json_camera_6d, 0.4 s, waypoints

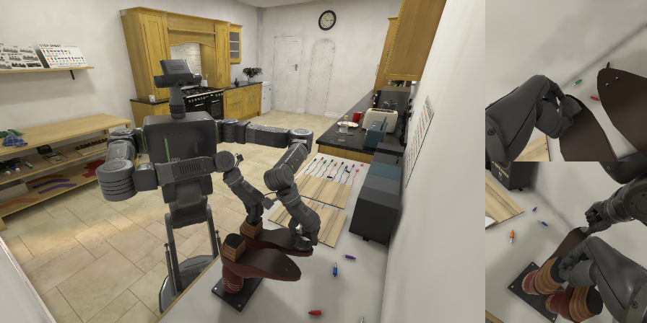R 36 188 788, 1 90 44, 92 17 -36, 0, tips 15 41 124, 21 51 126, 4 50 125, -12 51 122, -27 53 110. L 186 256 694, 0 90 44, -82 -25 52, 0, tips 18 -39 106, 19 -51 108, 6 -43 68, -10 -41 61, -21 -40 55. Base. Camera 778, 0 -90 -44
{"right": {"position": [0.036, 0.188, 0.788], "rotation": [0.402, -0.405, 0.821, 0.916, 0.173, -0.363], "gripper": 0.000, "thumb": [0.015, 0.041, 0.124], "index": [0.021, 0.051, 0.126], "middle": [0.004, 0.050, 0.125], "ring": [-0.012, 0.051, 0.122], "little": [-0.027, 0.053, 0.110]}, "left": {"position": [0.186, 0.256, 0.694], "rotation": [-0.578, 0.357, -0.734, -0.816, -0.255, 0.519], "gripper": 0.000, "thumb": [0.018, -0.039, 0.106], "index": [0.019, -0.051, 0.108], "middle": [0.006, -0.043, 0.068], "ring": [-0.010, -0.041, 0.061], "little": [-0.021, -0.040, 0.055]}, "base": [0.000, 0.000, 0.000]}

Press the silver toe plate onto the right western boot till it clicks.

{"right": {"position": [0.035, 0.197, 0.793], "rotation": [0.415, -0.402, 0.816, 0.910, 0.179, -0.375], "gripper": 0.000, "thumb": [0.017, 0.062, 0.115], "index": [0.020, 0.039, 0.120], "middle": [0.004, 0.044, 0.122], "ring": [-0.012, 0.052, 0.122], "little": [-0.027, 0.053, 0.110]}, "left": {"position": [0.185, 0.256, 0.695], "rotation": [-0.574, 0.361, -0.735, -0.819, -0.247, 0.518], "gripper": 0.000, "thumb": [0.018, -0.040, 0.105], "index": [0.019, -0.050, 0.107], "middle": [0.006, -0.043, 0.069], "ring": [-0.010, -0.041, 0.060], "little": [-0.021, -0.040, 0.055]}, "base": [0.000, 0.000, 0.000]}
